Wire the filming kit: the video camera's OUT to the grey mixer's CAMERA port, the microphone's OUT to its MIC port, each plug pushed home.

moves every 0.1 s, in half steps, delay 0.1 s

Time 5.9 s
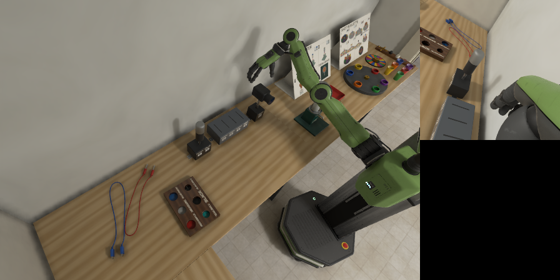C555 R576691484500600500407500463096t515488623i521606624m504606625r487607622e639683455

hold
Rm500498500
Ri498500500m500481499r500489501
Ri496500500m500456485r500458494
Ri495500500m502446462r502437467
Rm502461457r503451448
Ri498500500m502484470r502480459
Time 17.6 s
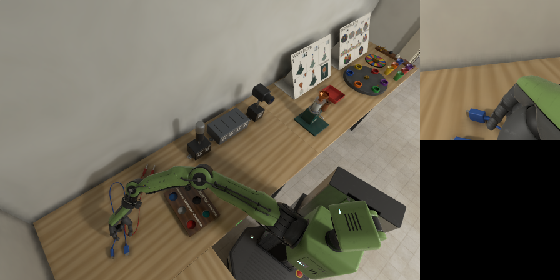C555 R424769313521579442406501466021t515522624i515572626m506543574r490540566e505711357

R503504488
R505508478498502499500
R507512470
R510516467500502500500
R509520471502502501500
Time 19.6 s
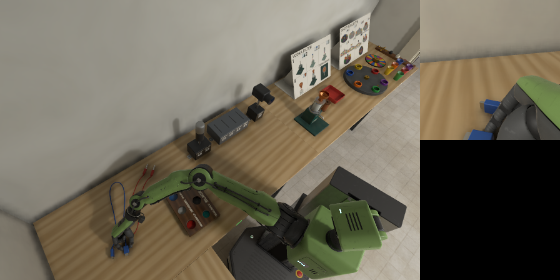C555 R427777304518581444405500470009t516529625i515564626m506543574r490540566e505710356

Rt499503499i500496499r500500499
Rt500510497i502490497m500500497r500500497
R500506500t501517494i503484493
Rt501519493i503483493m500500497r500500497
R500500500t500520494i502483494m500500497r500500497
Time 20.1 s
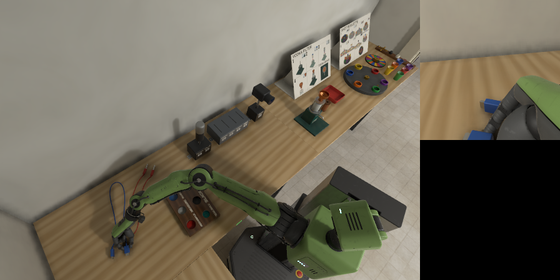C555 R427777304518581444405500470007t517530624i516561625m506544572r490540564e505710356

R500496500498498499500t500519494m500500497r500500497
R498486499496498498500t500516495i502485495m500500497r500500497
R499476502493498497500t501510498i502490497m500500497r500501497
R500470500493498497500t500508498i501491497m500500497
R500472500493496497500m500500497r500501498
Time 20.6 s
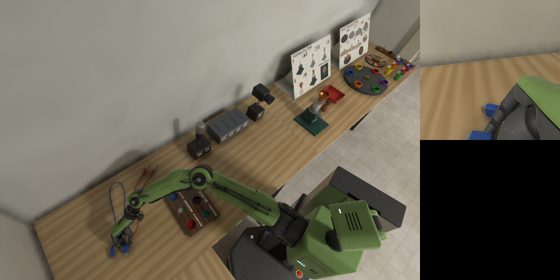C555 R427774304520579442405501468007t515530624i516562625m507544567r490541559e505710356

R500482500t501509498m500500497r500501498
Ri501492498
Rm500501498r500501499
hold
hold
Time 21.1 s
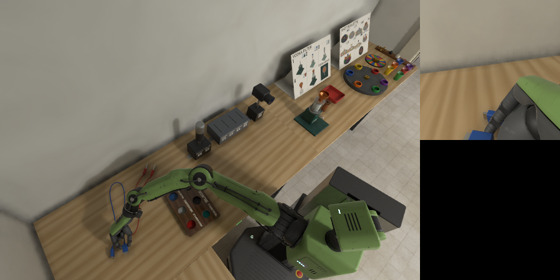C555 R427771304522577440406501467008t516531624i515562626m507545563r490543556e505710356

hold
R500496500e501496503
R500488500e501488503
R501476498e501476503
R503466499e501466503
R503454499e500458500
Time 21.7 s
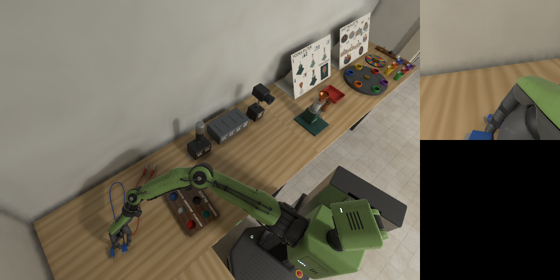C555 R427768304522577440406501467008t516531624i515562626m507545563r490543556e505708356

R502446501e500452500
R500444500e500452500
R500448500e500452500
R503450499e500454500
R503452499e500454500
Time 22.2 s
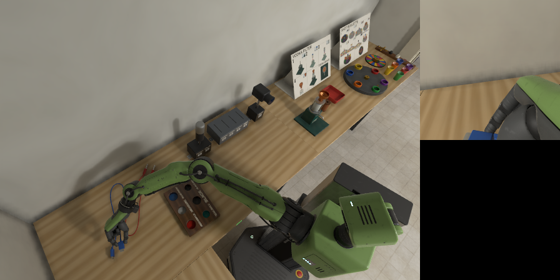C555 R426754304522577440406501467008t516531624i515562626m507545563r490543556e505695356

R503452499e500456500
R502450501e500454500
R502452501e500456500
R503452499e500456500
R503454499e500456500
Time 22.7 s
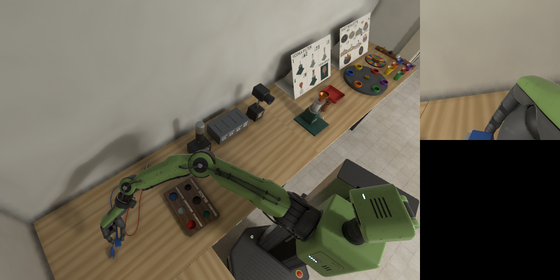C555 R426741304522577440406501466008t516531624i515562626m507545563r490543556e505682356

R502454501e500456500
R502452501e500454500
R502452501e500454500
R503456499e501456503
R503464499e501460503
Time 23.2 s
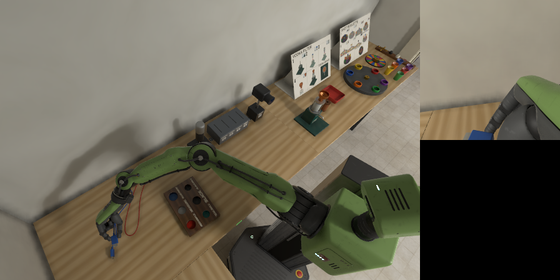C555 R427728304522577440406501467008t516531624i515562626m507545563r490543556e505668356

R503476499e501472503
R500488500
hold
hold
hold
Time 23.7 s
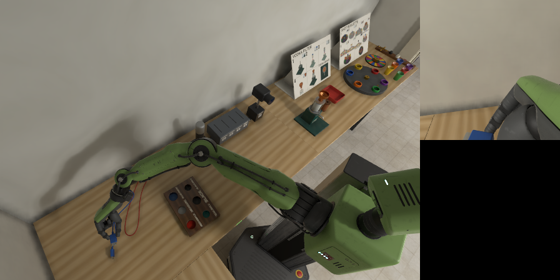C555 R427725304522577440406501467008t516531624i515562626m507545563r490543556e505664356

hold
R496510494498508504500
R491522487499516506500
R488536479500524509500
R488542477501530512500
R495546478501534513500i502490497
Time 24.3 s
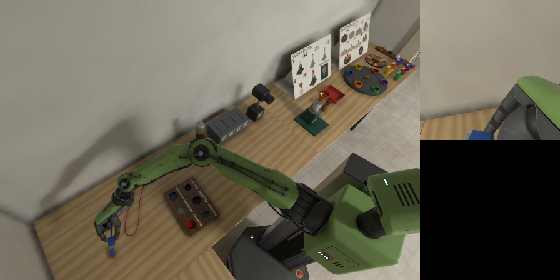C555 R425729301513578438403497476008t516531624i515562626m507545563r490543556e506665357

R502542481501534513500t502511497i502488496
R508538486501534513500t502513496i502486495
R514534489501534513500t501508498i501491498r500501499
R521532492500536511500
R529528498500536511500
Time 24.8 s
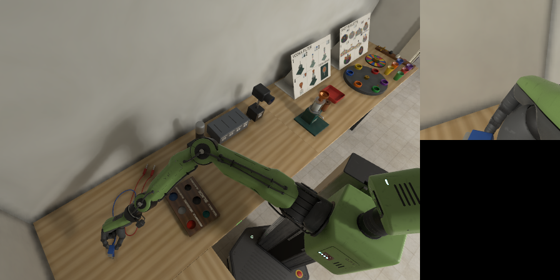C555 R424740297485578439401486506008t516530624i515562625m507545563r490543556e507670361

R538524504500534509500
R544518509500534509500
R553516513500536509500
R561514516499536506500t501510498i502490497
R568510520499536506500t501511497i502488496e510524511
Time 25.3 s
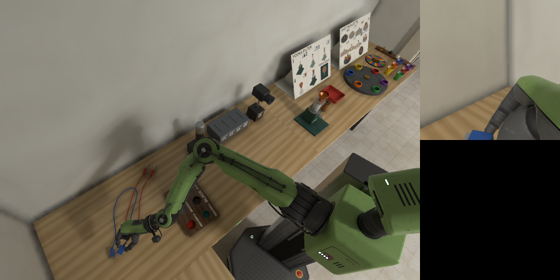C555 R434746299460575448410478537008t516530624i515562626m507545563r490544555e510677366

R574508525500536504500t501513496i502486495e505510504
R585506532500536504500t501515495i502485494
R591502537499536502500t501517494i503483494
R602502542498538499500t501519494i503482494
R609502545497536497500
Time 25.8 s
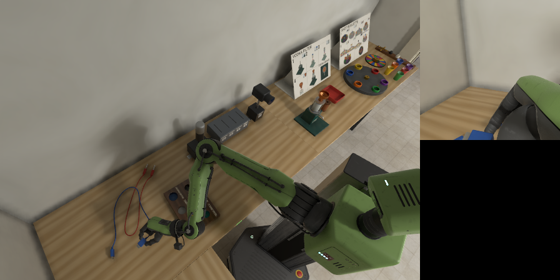C555 R454748306443573463427475564007t516531624i515561625m507545563r490544555e513683369

R613502546496534494500i503482493
R611504546494532493500t502518494i503481493
R591506537495526491500
R565508527495518491500
R535506514496510494500
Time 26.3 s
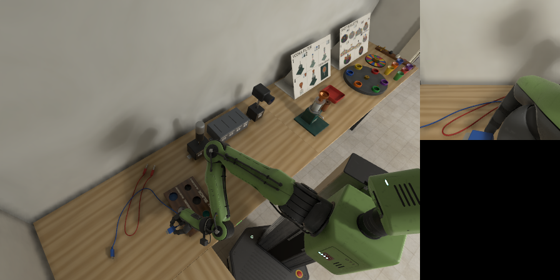C555 R481749318438575477448481583007t516531624i515561625m507545563r490544555e521695375

Rt501516495i502484494
Rt501510498i502490497
Rt500508498i501492497
hold
Rt501509498
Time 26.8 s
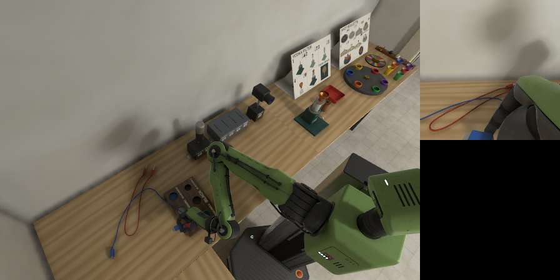C555 R486750319438576479451484586008t516530625i515561625m507545563r490544555e524698377

R500500500500500500500 B500500498
B500500491
B500500481
R501500503 B500500469
B500500459
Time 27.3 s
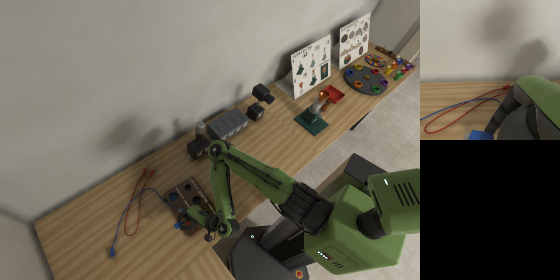C555 R486750323438576481453484587008t516530625i515562625m507545563r490544555e525698379

B500500450
B500500443
B500500435
R501500503 B500500429
R501500503500502500500 B500500423
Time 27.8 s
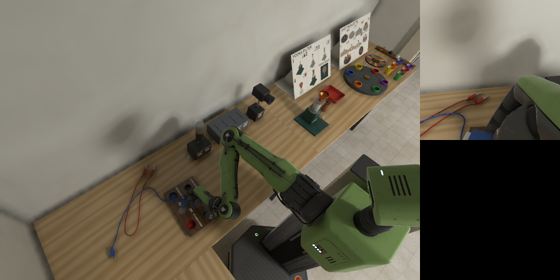C555 R491750349435576493470484594008t516530625i515562625m507545563r490544555e541698396

B500500420
B500500418
B500500417
B500500417
B500500419
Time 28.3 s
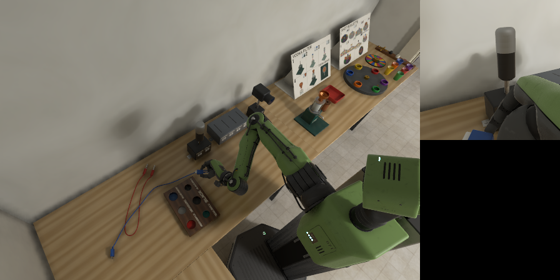C555 R509750386436576512499484599008t516530625i515562625m507545563r490544555e570698417

B500500422
B500500426
B500500432
B500500440
B500500448
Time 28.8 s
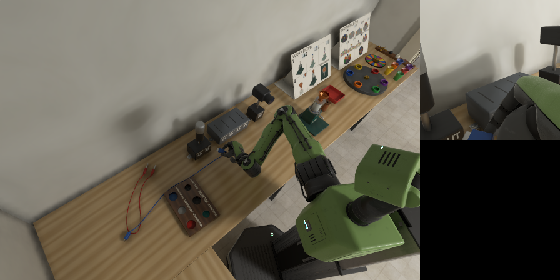C555 R536750414442576529527484595008t516530625i515562625m507545563r490544555e603698428

B500500456
R498498499 B500500466
B500500476
B500500487
R499498497500498500500
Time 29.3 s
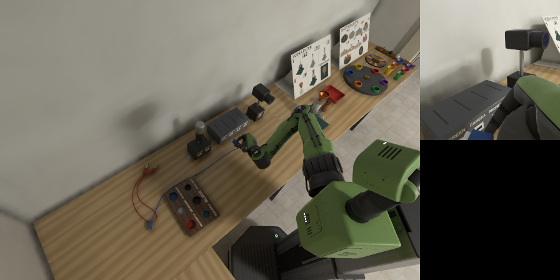C555 R553750427447576538541484590008t516530625i515562625m507545563r490544555e622699430

hold
R498500499
hold
hold
hold
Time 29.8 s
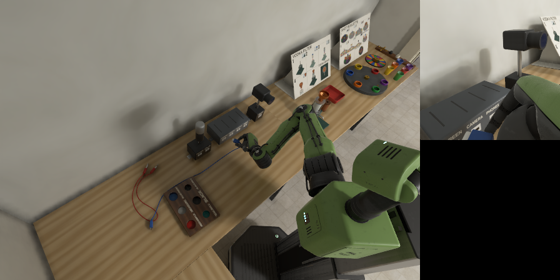C555 R553750427447576537540484590008t516530625i515562625m507545563r490544555e622698430

R515518524501518503500
R529538548500536504500
R532552556498544505500
R526554549497544507500
R514558537493544510500
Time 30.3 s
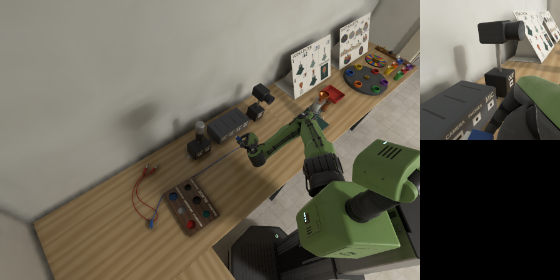C555 R558758436455575549561486578008t517530625i515561625m507545563r490544555e626706426

R500556524490538513500
R495538511491524509500t499512497i501490498
Rt499510497i501492498
hold
Rt501508497
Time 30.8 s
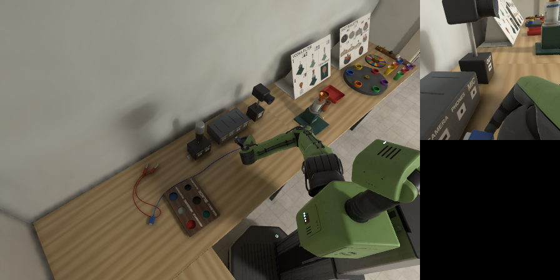C555 R559767441462575554578495562008t516531624i515562626m507545563r490544555e626721418

Rt501508498
hold
R502500501
hold
hold
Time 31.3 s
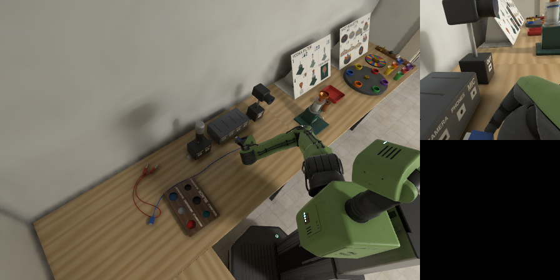C555 R559767441461575554578495562008t516530624i515562625m507545563r490544555e626721418

R499498502500500500500
hold
R500500500
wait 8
R497502503
R490504507t501513496i502487496r500499501
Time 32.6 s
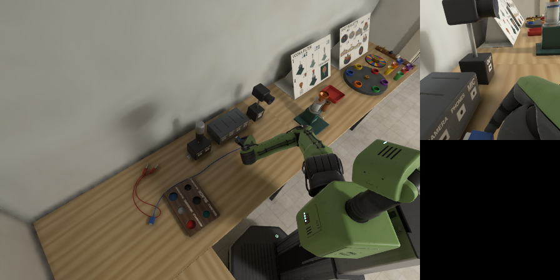C555 R559767441461575554578495562008t516530624i515562625m507545563r490544555e626721418

R486506511499498502500t501514496i502486496
R483506514t501515495i502485495
R485506513t501514496
R486504511499500502500r500501499
R489502510
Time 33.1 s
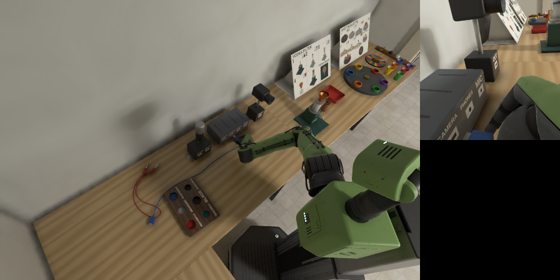C555 R556769444460575553577496563007t516531624i515562626m507545563r490543556e624722418

R491502509
hold
hold
hold
hold
R497498501
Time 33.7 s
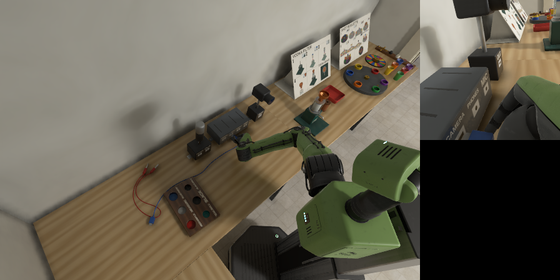C555 R554769446460575553578497563007t516531624i515562626m507545563r490544555e623722418

R497498503501498503500
R496498505
R496498505
R495500506
R493500506
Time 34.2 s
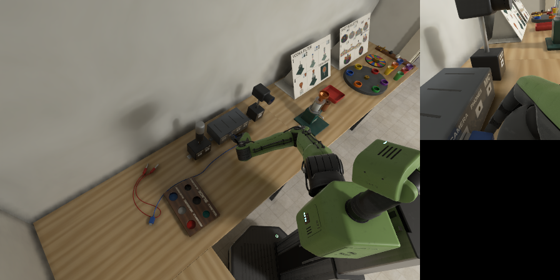C555 R553769447459574553577497564007t516531624i515562626m507545563r490544555e623722418

R490500507
R490500508t502517495i503482494
R490500508t504520493i504479492
R487500509t505523492i505476490
R484502510t506525490i505473488
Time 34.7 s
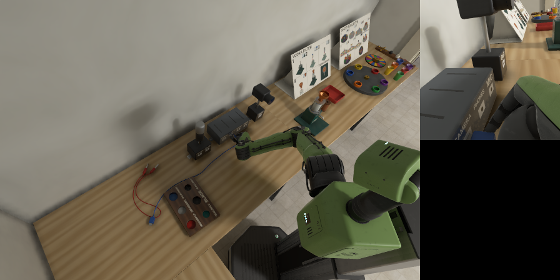C555 R553769448459574553577497563006t514532624i517562626m507545563r490544555e622722418

R483502512t506527489i500469485
R484502510t505524489i495475487
R488504508t505520491i502474487
hold
Ri505474487
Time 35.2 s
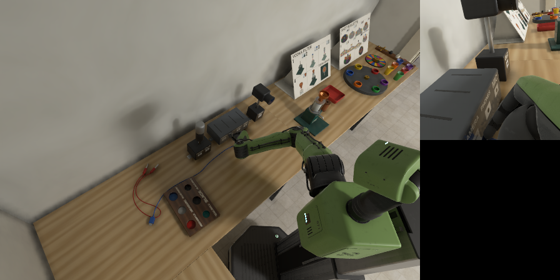C555 R551768450459574553577497563000t514539622i516557624m507545563r490544555e621723418

hold
hold
hold
R492502503t504520491i504476488r500499501
R495500502t502509496i502487494m500499503r500498504
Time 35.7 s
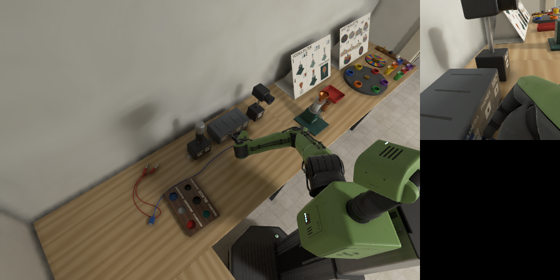C555 R551769450459574553577497563000t514539622i516557625m507545563r490544555e621723418

R495500502500500500500t501494501i499502499m500500506r500497507
R497502501t501486502i499510501m499499510r500499505
R502506496t501484502i499511501r500499506
R510510492i499511502r500499505
R514512489497500501500t500497501i499504501m500500502
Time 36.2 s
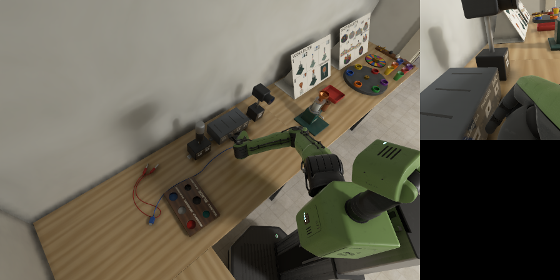C555 R551769449459574553577497563014t515526624i516567625m506544573r490540564e621723418

R514512489i499500500r500500501
R508508493
hold
Ri500499500
hold
R500500496t499497500i500503500
R506496487499498497500t500497500
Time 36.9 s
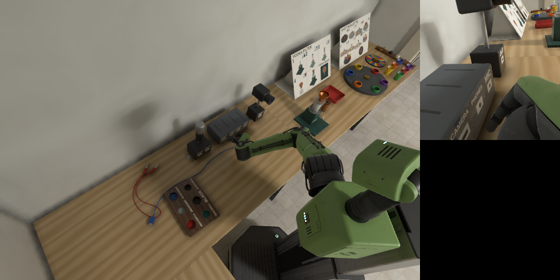C555 R553771448459575552578498563016t515525625i515569626m506543574r490540566e623723417

R514492480500496496500
R513492486
hold
R500500500
hold
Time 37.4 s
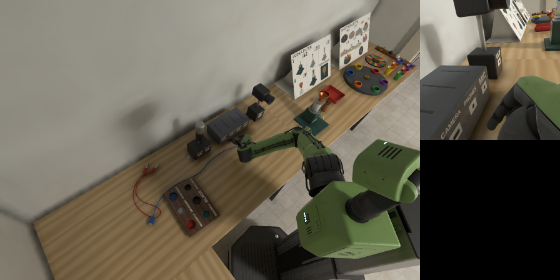C555 R555770445459575552576497564021t515522625i515572626m506544574r490540566e624722418

hold
hold
R500496500
R500484500e500484500
R500466500e500466500
R500450500e500452500
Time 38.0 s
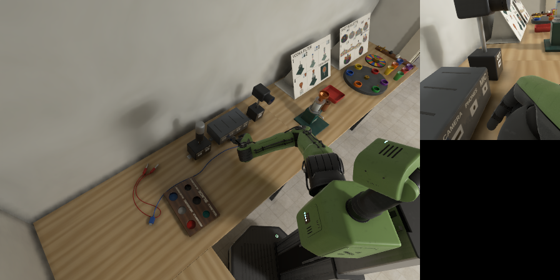C555 R555768445459575552576497564021t515522625i515572626m506544574r490540566e624721418

R501444498e499450502
R500442500e498450504
R502446501e499450502
R502452501e500452500
R502462501e503458499
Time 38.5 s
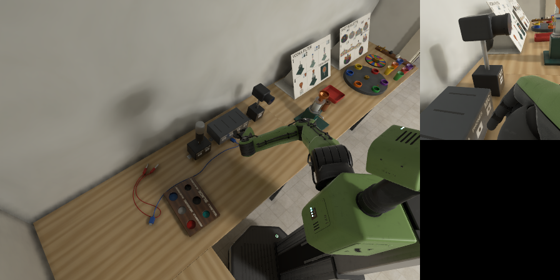C555 R555754445460575552576496564021t515522625i515572626m506544574r490540566e624708418

R502478501e502472496
Re501490498
hold
hold
hold
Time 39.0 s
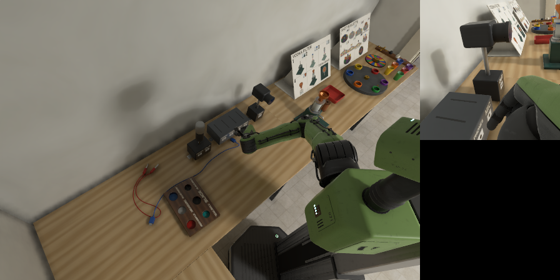C555 R555750445460575552576497564021t515522625i515572626m506544574r490540566e624702418

R501504498
R510530487494492495500
R521560479485486489500
R522580479482488485500
R517580486482492487500
R507552490488496492500
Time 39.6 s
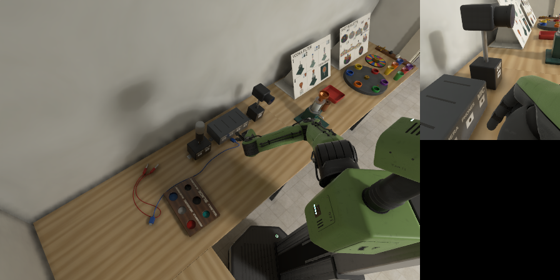C555 R559761442461582542572498570021t515522625i515572626m506544574r490540566e628705414

hold
R499502497
hold
hold
hold
R492504507501500498500
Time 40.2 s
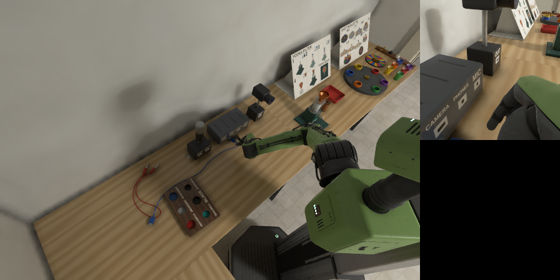C555 R560768440463585537570499571021t515522625i515572626m506544574r490540566e629708412

R484508515499500497500
R478512521498500495500
R477516522498500495500
R480520520496500494500
R484520515495500496500
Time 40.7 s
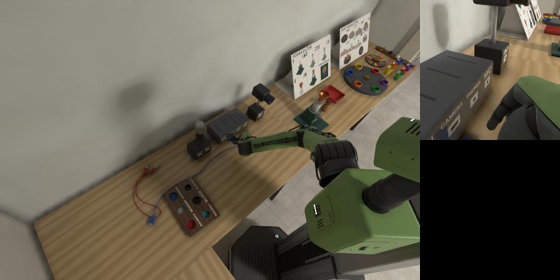C555 R555771445467587535570498571021t515522625i515572626m506544574r490540566e625711410

R489520510497500497500
R495518506497500497500
R498518504497500497500
R497514501
R500508500498500499500
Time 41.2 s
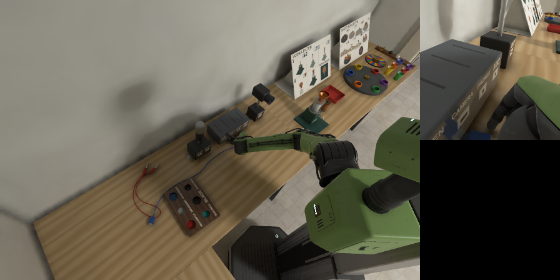C555 R553776447470590532570498571021t515522625i515572626m506544574r490540566e621714408

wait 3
Rt499500499
hold
Rt499506500i500495500
R500500500t499504500
Rt499504500i500494500
Rt499504500i500494500
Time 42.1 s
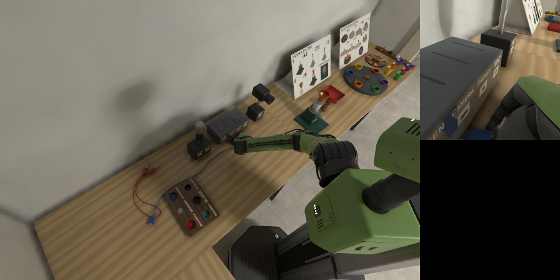C555 R553777446470590532570499571015t516525624i515568626m506543574r490540566e620715407

Rt499504500i500494500
Rt499505500i500494500
Rt499505500i501494500
Rt499502499i500497499
Rt500509498i502491497m500500499r500500499
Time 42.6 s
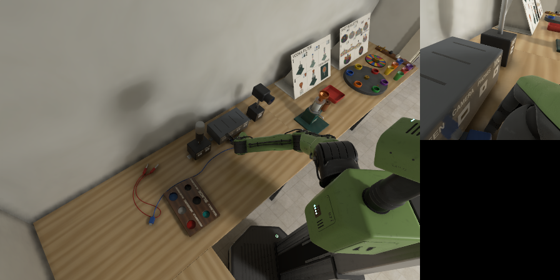C555 R553777446470590532570499571009t516528625i515561626m506543574r490540566e620715407

Rt500516495i502485494m500500497r500500497
Rt501520493i503482493
Rt501520494m500500497r500500497
R502498501t500514496i502488496m500500497r500500497
R503494499502500501500t500509498i501492498m500500497
